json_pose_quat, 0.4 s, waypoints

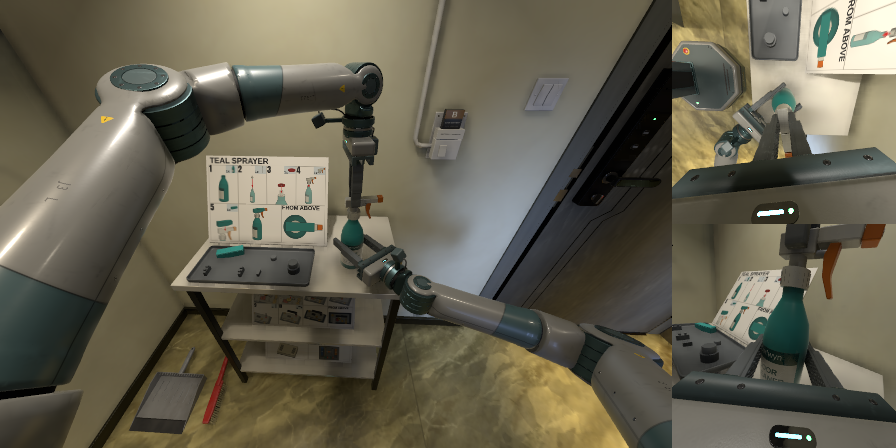R 677 -4 886, 77 64 0, 64 -77 0, 67. L 659 -20 1029, 0 -1 -100, 98 18 0, 17. Base. Head 3 35. Camera 143 3 1321, 81 4 -58, 5 -100 0
{"right": {"position": [0.677, -0.004, 0.886], "rotation": [0.244, -0.665, -0.240, -0.664], "gripper": 0.067}, "left": {"position": [0.659, -0.020, 1.029], "rotation": [0.003, 0.641, 0.768, -0.002], "gripper": 0.017}, "base": [0.000, 0.000, 0.000], "head": [0.049, 0.618]}

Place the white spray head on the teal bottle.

{"right": {"rotation": [0.245, -0.664, -0.239, -0.664], "gripper": 0.056}, "left": {"position": [0.660, -0.020, 1.033], "rotation": [0.005, 0.643, 0.766, 0.000], "gripper": 0.057}}
